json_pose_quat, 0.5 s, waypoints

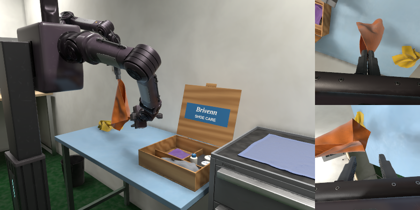R 371 -149 194, 25 88 -41, -22 -36 -91, 46. L 429 42 407, 5 -12 -99, -24 96 -12, 2. Base. Camera -363 -1035 523, 71 68 -21, 69 -72 0
{"right": {"position": [0.371, -0.149, 0.194], "rotation": [0.540, -0.824, 0.164, -0.046], "gripper": 0.046}, "left": {"position": [0.429, 0.042, 0.407], "rotation": [0.015, -0.123, 0.990, -0.060], "gripper": 0.002}, "base": [0.000, 0.000, 0.000]}

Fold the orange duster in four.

{"right": {"position": [0.367, -0.134, 0.193], "rotation": [0.533, -0.831, 0.009, -0.159], "gripper": 0.043}, "left": {"position": [0.429, 0.041, 0.407], "rotation": [0.011, -0.063, 0.996, -0.063], "gripper": 0.000}}
